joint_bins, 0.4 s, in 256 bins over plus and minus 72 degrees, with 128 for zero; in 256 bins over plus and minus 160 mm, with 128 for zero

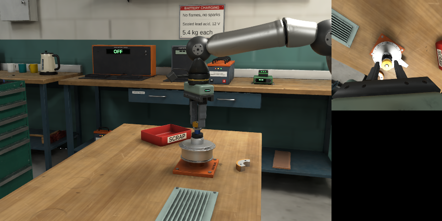R joints -10 27 -5 75 2 79 147, 600 72 151, 0 0 -100, 62 -78 -1, 40. Torso joints 395. Camera 418 1104 406, 26 -94 -21, -96 -27 0

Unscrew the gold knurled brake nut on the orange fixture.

128 128 128 128 128 128 129 1 128
